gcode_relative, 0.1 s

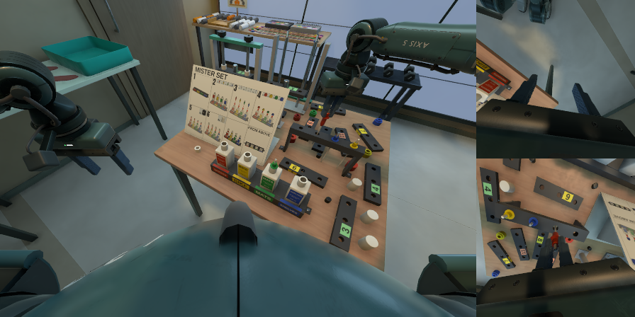R 569 -293 230, 1 1 -100, 2 100 1, 12. L 337 300 233, 1 0 -100, 0 100 0, 70. Base. Head 0 50. Camera 106 0 547, 64 0 -77, 0 -100 0

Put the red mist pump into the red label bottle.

T1 G91 G1 X-0.5 Y1.8 Z22.5 A0.0 B0.0 C0.0 S9.4
